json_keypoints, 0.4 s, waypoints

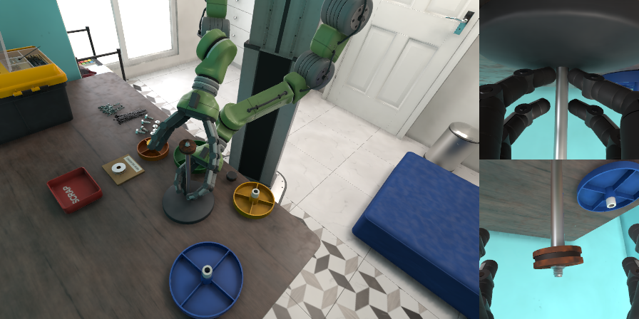R 565 -17 211, 70 8 -71, -11 99 0, 126, tips 18 -74 146, 18 74 146, -18 74 146, -18 -74 147. L 550 -22 45, 83 -9 -55, 11 99 -1, 9, tips 17 15 145, 18 -11 143, -18 -17 146, -18 17 146. Base. Camera 932 227 632, -69 -21 -69, -40 91 12
{"right": {"points": [480.7, -26.0, 296.3, 572.8, -89.4, 211.3, 557.1, 55.8, 211.4], "thumb": [17.9, -73.8, 146.4], "index": [18.4, 73.6, 146.4], "middle": [-18.4, 74.2, 146.3], "ring": [-18.4, -74.1, 146.5]}, "left": {"points": [450.5, -11.2, 110.8, 551.7, -7.8, 44.9, 548.6, -37.1, 45.2], "thumb": [17.1, 14.7, 144.6], "index": [18.4, -10.7, 142.9], "middle": [-18.4, -16.6, 146.2], "ring": [-18.4, 17.2, 145.9]}, "base": [0.0, 0.0, 0.000]}

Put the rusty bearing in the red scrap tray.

{"right": {"points": [483.0, -26.1, 303.7, 571.7, -81.6, 215.9, 556.5, 47.9, 215.5], "thumb": [18.9, -61.2, 146.2], "index": [18.4, 62.3, 146.2], "middle": [-18.4, 62.4, 146.3], "ring": [-18.4, -62.3, 146.5]}, "left": {"points": [448.4, -8.2, 101.6, 549.3, 1.6, 34.3, 545.2, -38.9, 34.5], "thumb": [18.1, 19.0, 146.4], "index": [18.4, -17.0, 146.0], "middle": [-18.4, -16.7, 146.1], "ring": [-18.4, 16.8, 146.5]}, "base": [0.0, -0.1, 0.000]}
